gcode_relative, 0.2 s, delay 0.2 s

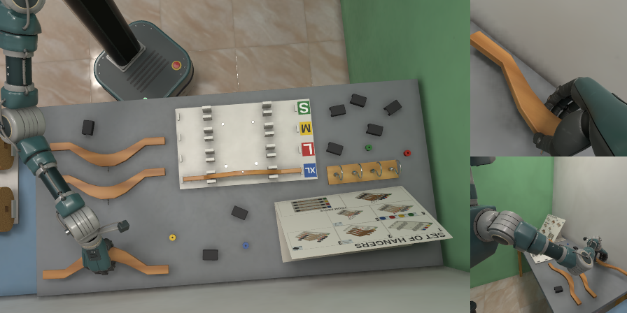R 589 -578 837, -4 -1 -100, 72 -69 -2, 35, tips 17 23 124, 20 73 125, 4 71 125, -12 71 122, -27 69 109. Base. Camera 798 -224 2119, -9 10 -99, 76 65 -1

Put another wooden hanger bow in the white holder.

G91 G1 X5.3 Y27.4 Z15.6 A-1.7 B4.2 C6.6 S20.0
M100 (thumb) -0.4 -0.9 0.9
